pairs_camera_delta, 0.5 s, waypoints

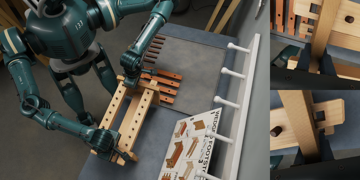R -85 248 913, 12 40 91, -36 87 -33, 18. L 6 -24 987, 11 39 91, -36 87 -33, 18. Base. Camera 1863, -7 -51 -86

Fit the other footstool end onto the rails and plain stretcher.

R: position x=+10 y=-19 z=+12 rotation rx=-6.5 ry=-2.4 rz=+1.3 grip=-18 | L: position x=+11 y=-4 z=+41 rotation rx=-6.8 ry=-2.5 rz=+1.1 grip=-18 | base forward=+0 left=+0 turn_left=+0.0
